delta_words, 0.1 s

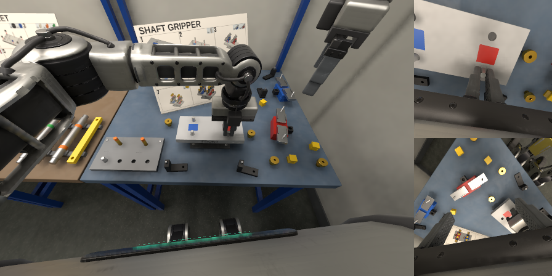R 235 167 287, 0 100 0, -56 0 -83, 110. L 68 353 277, 0 100 0, 100 0 -2, 11. Base. Head -6 54. Camera 428, 0 81 58, 100 0 0

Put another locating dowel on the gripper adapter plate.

R right 0 L down 1 open 11 B500500500 E500499
